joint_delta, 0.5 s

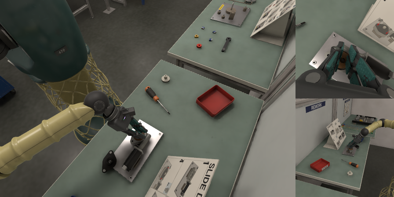R joints 77 40 92 122 46 69 61, 707 3 83, 54 28 -80, 46 -89 0, 16. Torso joints 703. Camera 960 -134 746, -44 36 -83, 71 70 -8

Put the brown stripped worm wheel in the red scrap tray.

R527463514477536515485484
